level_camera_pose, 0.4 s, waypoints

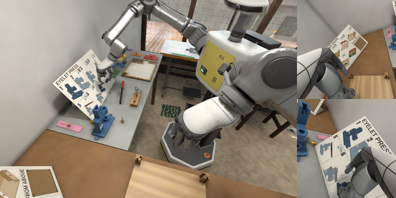R -240 544 727, -5 99 9, -88 0 -48, 22, tips 14 25 134, 17 79 136, 7 47 80, -11 44 71. L 118 323 190, 0 100 0, 95 0 32, 22, tips 14 -24 134, 16 -78 135, 7 -47 80, -11 -43 72. Base. Camera 712, 5 69 72, 100 -7 0
R440636432495599509412500452022t500500500i500500500m500500500r500500500 L530581297500600500595500532022t500500500i500500500m500500500r500500500 B500500500

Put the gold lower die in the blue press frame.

L529581297500600500595500532022t500500501i499500500 B526484587
